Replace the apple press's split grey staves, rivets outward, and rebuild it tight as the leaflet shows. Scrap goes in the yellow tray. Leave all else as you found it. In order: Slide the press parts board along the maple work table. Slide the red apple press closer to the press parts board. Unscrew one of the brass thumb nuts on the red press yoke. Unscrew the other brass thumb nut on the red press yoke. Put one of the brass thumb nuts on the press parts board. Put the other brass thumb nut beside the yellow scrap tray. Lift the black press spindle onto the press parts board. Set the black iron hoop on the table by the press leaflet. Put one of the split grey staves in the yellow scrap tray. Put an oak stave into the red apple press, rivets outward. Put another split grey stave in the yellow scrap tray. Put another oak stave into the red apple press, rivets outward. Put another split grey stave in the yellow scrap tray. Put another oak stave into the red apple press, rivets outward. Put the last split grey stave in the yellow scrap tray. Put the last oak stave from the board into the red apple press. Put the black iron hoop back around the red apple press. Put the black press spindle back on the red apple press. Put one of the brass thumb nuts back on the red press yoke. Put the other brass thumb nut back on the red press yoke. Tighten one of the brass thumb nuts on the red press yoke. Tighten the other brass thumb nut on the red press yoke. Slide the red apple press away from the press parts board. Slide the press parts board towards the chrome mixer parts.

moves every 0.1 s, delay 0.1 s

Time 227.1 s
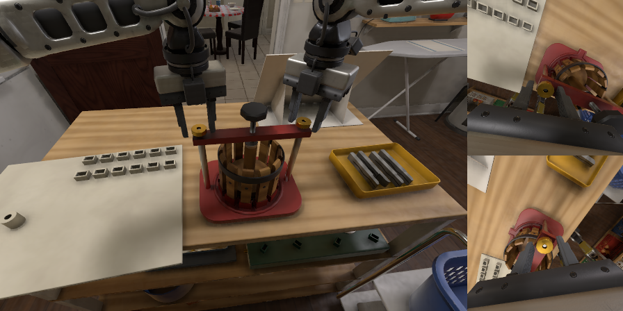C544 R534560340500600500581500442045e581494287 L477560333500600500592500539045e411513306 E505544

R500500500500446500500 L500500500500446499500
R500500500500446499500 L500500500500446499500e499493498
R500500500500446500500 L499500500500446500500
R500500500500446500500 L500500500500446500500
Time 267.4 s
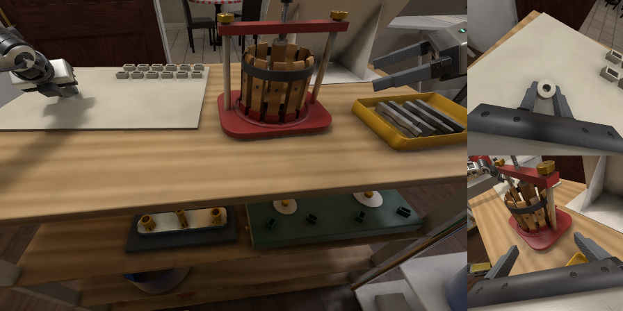C544 R566536350425554539547500588110e618521259 L374563387472570565592500540030e379520280 E505544

hold
L500501502499499500528
hold
hold
hold
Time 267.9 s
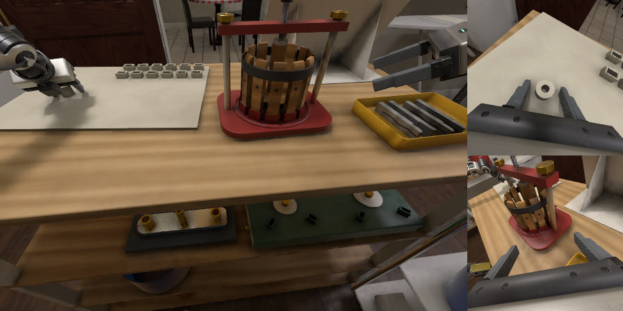C544 R565536350425554539547500588110e618521259 L374563387472571565591500540058e379520281 E505544

L500496499
L501488496
L503479494
L504473492
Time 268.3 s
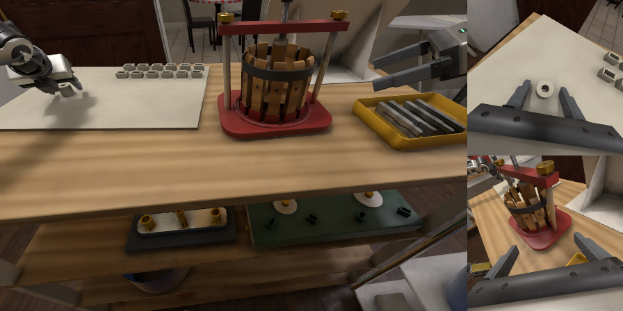C544 R565536350425554539547500588110e618521259 L375560386471571564591500541058e379519280 E505544

L504473491
L503477492
L501483492500500500514
L499488490
